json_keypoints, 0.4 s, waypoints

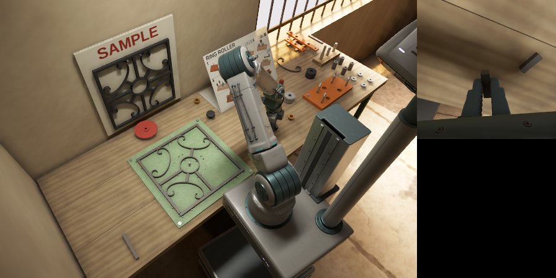R -247 -329 70, -9 13 -99, -84 -55 0, 11. Base. Camera 481 274 1134, -33 -52 -79, -85 53 0
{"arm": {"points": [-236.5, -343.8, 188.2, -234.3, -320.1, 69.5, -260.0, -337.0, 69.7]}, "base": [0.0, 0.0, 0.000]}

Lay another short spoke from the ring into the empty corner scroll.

{"arm": {"points": [-65.2, -381.8, 186.6, -73.0, -356.5, 69.1, -88.4, -369.5, 69.1]}}
